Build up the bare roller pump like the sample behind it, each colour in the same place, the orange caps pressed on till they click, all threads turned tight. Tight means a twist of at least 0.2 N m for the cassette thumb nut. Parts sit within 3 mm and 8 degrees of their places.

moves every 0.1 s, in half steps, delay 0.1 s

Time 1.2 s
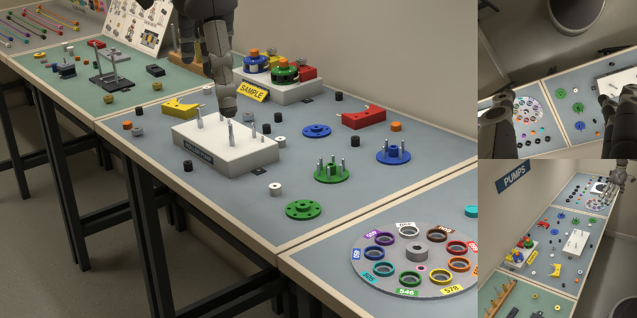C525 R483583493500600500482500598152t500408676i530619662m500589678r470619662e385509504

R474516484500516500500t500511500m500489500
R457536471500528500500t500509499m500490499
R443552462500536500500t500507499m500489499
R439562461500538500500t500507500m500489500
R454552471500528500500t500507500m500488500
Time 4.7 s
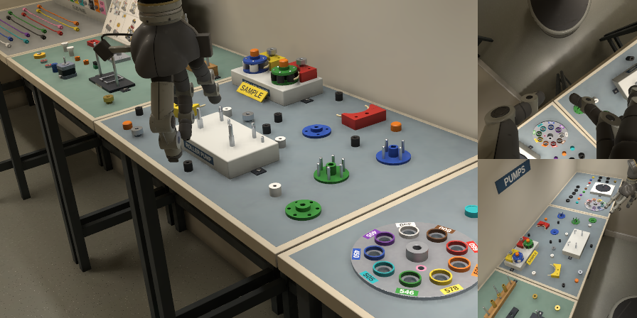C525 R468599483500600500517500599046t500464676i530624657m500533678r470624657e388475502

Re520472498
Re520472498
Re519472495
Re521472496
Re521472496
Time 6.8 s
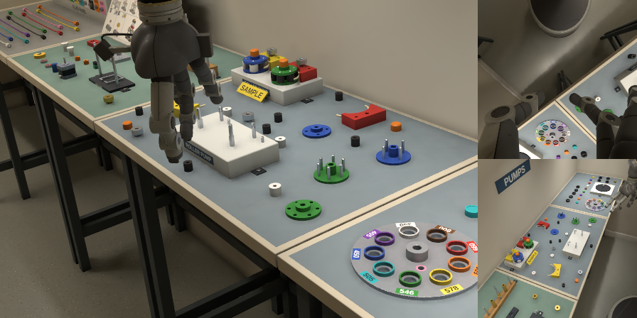C525 R469599479501600500520500598046t500464676i530624657m500533678r470624657e401459499

B531498442
B535498436
B536498435
B534498435
R498498499 B531498441
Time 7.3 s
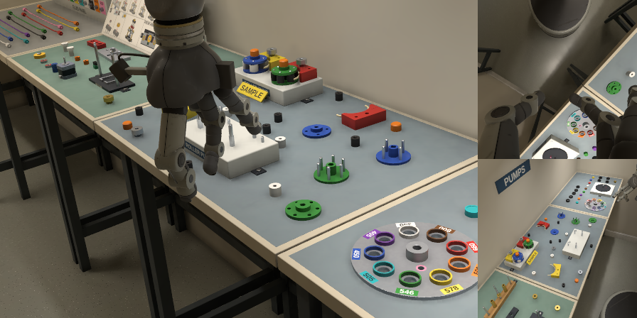C525 R477599449500600500542500591046t500464676i530624657m500533678r470624657e415459484

B526499453
B518499468
B509499483
R499498504 B503500498
B503500512
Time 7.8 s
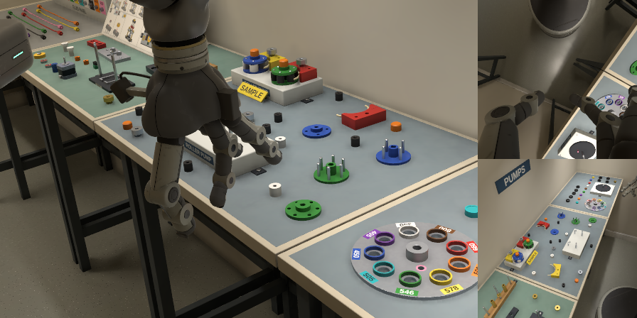C525 R479599430500600500553500585046t500464676i530624657m500533678r470624657e423459472

B506500524
B509500535
R503500502 B512500545
B515500554
R500500503 B517501563
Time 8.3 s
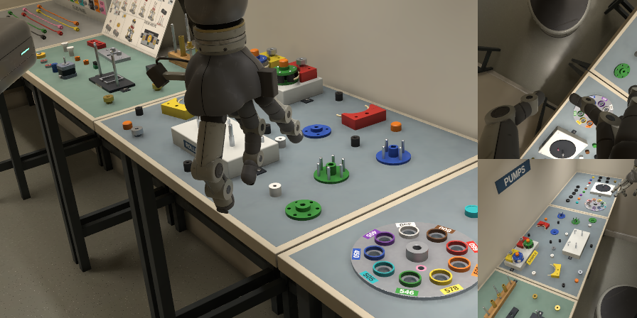C525 R491599445500600500543500590046t500464676i530624657m500533678r470624657e429459478

B518501569
B519501573
B520501576
R500500500500498500500 B521501578
R502500501 B521501577
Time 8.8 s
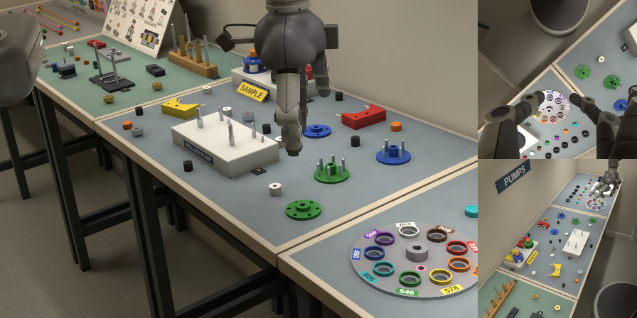C525 R513599483500600500517500599046t500464676i530624657m500533678r470624657e444459497

B521501576
B519501573
B517501567
B516501559
B514501549
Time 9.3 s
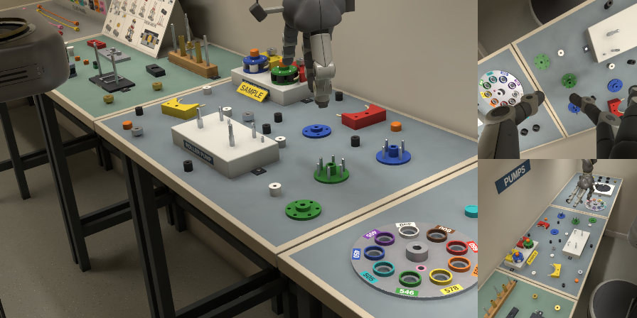C525 R523599525500600500489500599046t500464676i530624657m500533678r470624657e453460521

R500500497 B511500540
B508500529
R498498496500502500500 B505500517
hold
hold
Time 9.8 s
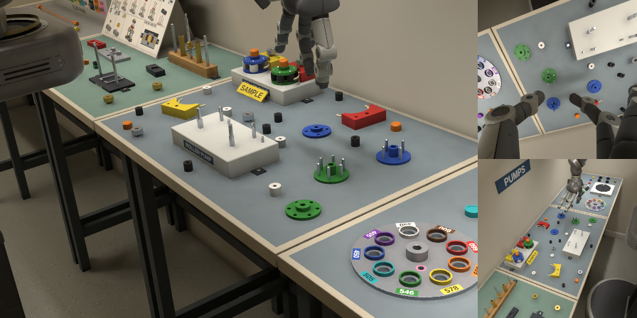C525 R524599543500600500478500598046t500464676i530624657m500533678r470624657e455460533

hold
hold
hold
R501508498 B500500500
R503520493
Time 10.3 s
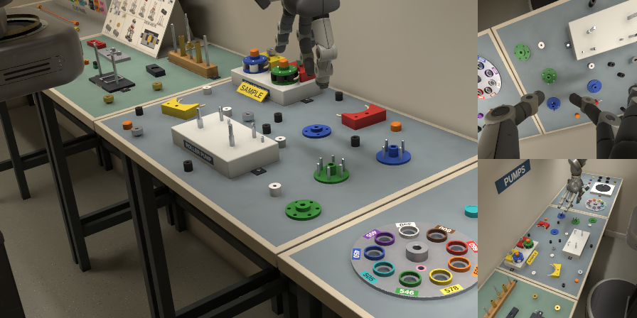C525 R524599543500600500478500598046t500464676i530624657m500533678r470624657e455459533

R507548485
R513572477500498500500
R515588471
R517592470
R512590476501498498500
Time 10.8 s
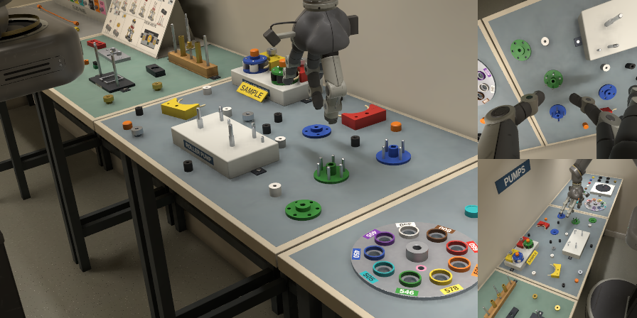C525 R528619537499600500477500597046t500464676i530624657m500533678r470624657e469471532

R509582482
R505558491
R501530498
R497510500
hold
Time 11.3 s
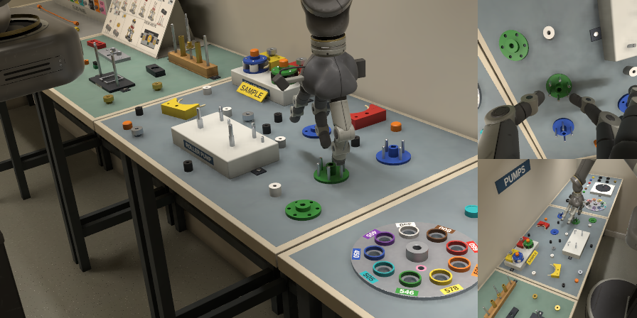C525 R529633534500600500477500597046t500464676i530624657m500533678r470624657e476480530

R500500500
hold
Rt500505500m500497501
R499508502m500496501
R499520502t500506500m500495500
R499528502t500505500m500494500
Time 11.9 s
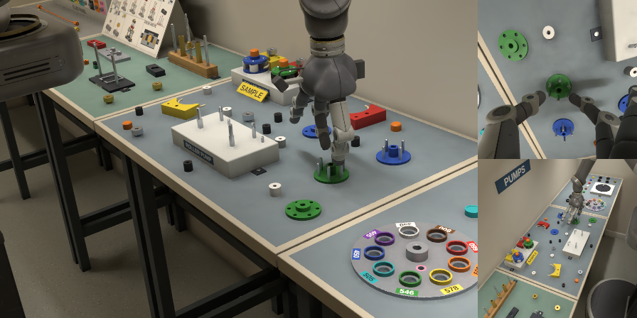C525 R529633534500600500477500597041t500467676i530624657m500531678r470624657e477480530

R499530502500498500500t500506498i500498502m500490497r500498502
R500526500t500503500i500501500m500497500r500501500
R500522500t500508498i500497502m500490497r500497502
R500518500t500500501i500500499m500501501r500500499
R500512500t500502499i500499501m500497499r500499501
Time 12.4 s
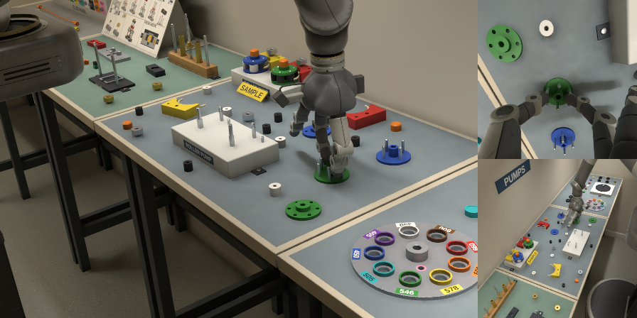C525 R529641535500600500476500597027t500473675i530624658m500523677r470624658e480486530

Rt500502499i500499501m500496499r500499501
R500504500t500501499i500497503m500498499r500497503
Rt500503499m500496499
Rt500510497m500486495
Rt500518494i500496503m500475490r500496503
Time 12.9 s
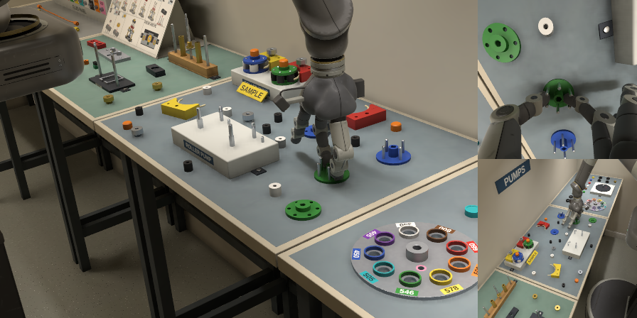C525 R529642535500600500476500597024t500474675i530617664m500521676r470617664e481487530

Rt500521492i500494504m500470486r500494504
Rt500521492i500493505m500470486r500493505
Rt500521492i500492505m500470486r500492505
Ri500492505m500470486r500492505
Ri500493504r500493504
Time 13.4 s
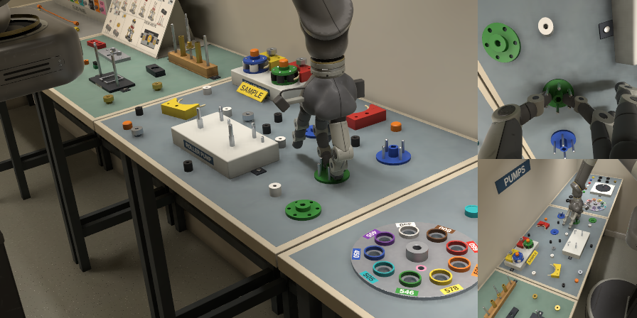C525 R529642535500600500476500597018t500477674i530608670m500519676r470608670e481487530

Ri500493504r500493504
R500500500
R499492502i500495502r500495502
R496476502500498500500
R484446507500492500500i500497501r500497501
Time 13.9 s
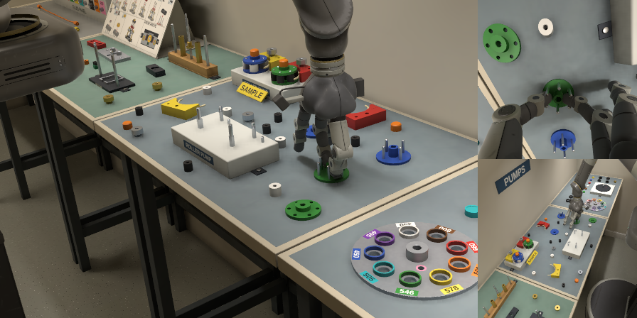C525 R529641535500600500476500597018t500477674i530599675m500519676r470599675e480486530

R466420517500482500500i500496502r500496502e448432510
R437406531500466500500e430416513
R412408542499454502500e418412506
R397428548499446502500
R389454552499442502500
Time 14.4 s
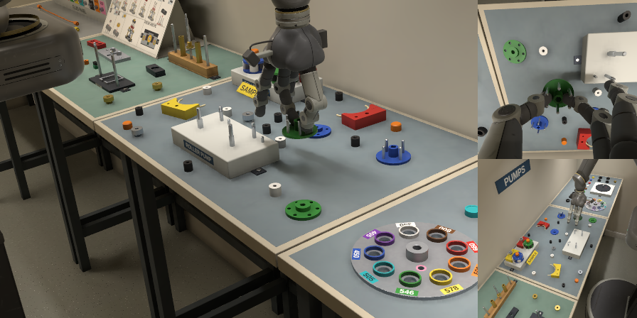C525 R513619542501600500448500586018t500477674i530595677m500519676r470595677e465467532

R391478553499442502500
R395494552500444503500
R412502542500454503500
R437506531502466501500
R465512518502480501500
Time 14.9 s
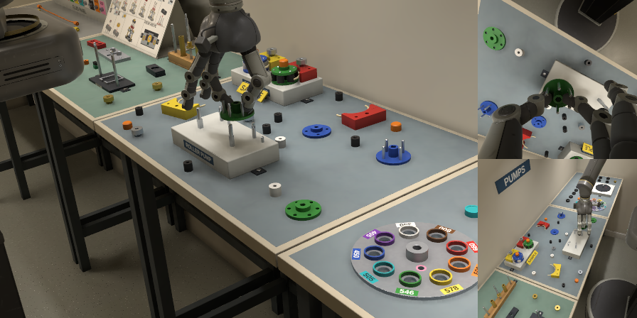C525 R486615555500600500414501551018t500477674i530594677m500519676r470594677e450456535

R485516506499492502500
R496512502499498502500
hold
R500500500
hold
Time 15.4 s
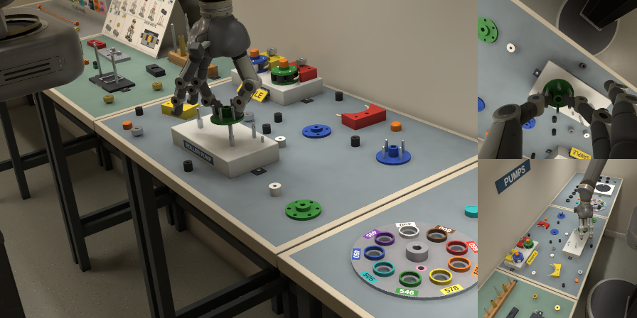C525 R482618557500600499411500545018t500477674i530594677m500519676r470594677e450457537

R500500500
hold
R500502500
R502508497
R507514495500502500500
R505514497
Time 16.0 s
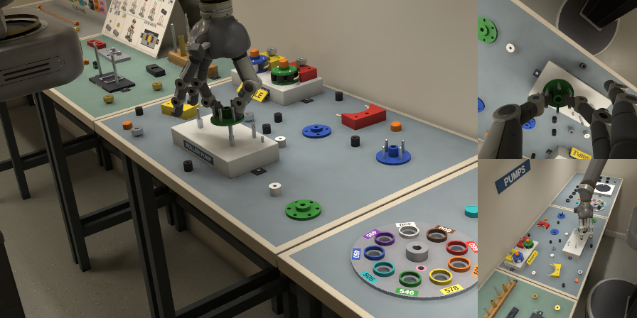C525 R482618556500600500411500545018t500477674i530594677m500519676r470594677e451458537

R503512500
R499516502
R499522502
R500526500
R501526498
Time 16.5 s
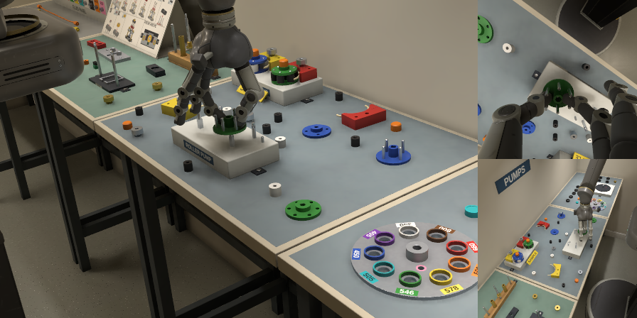C525 R483623556500600500411500546018t500477674i530594677m500519676r470594677e455461539

R498522499
R500518500
R500518500
R498518499
R498514499
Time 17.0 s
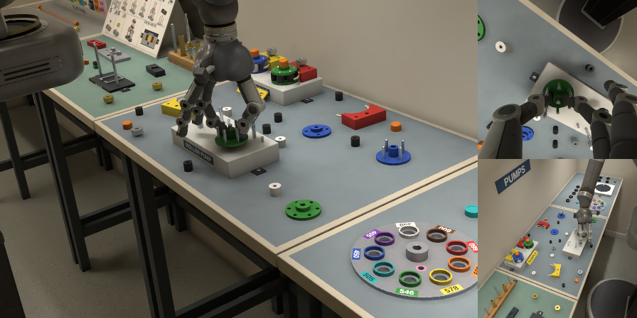C525 R483629556500600500411500546018t500477674i530594677m500519676r470594677e460465542

R498510499
hold
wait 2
Rt500517493i500503498m500474488r500503498
Rt500504498i500515492m500491496r500515492
Rt500489501i500524486m500511501r500521488
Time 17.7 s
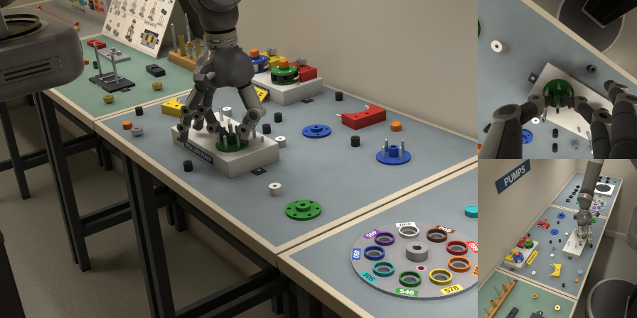C525 R483632556500600500411500546018t500477674i530595676m500519676r470595676e461467543

Rt500484501i500521486m500519502r500521487
Rt500482501i500515489m500521502r500516489
Rt500486501i500506495m500519502r500511491
R502500501t500494501m500507501
Rt500499500i500505495m500499500r500503497
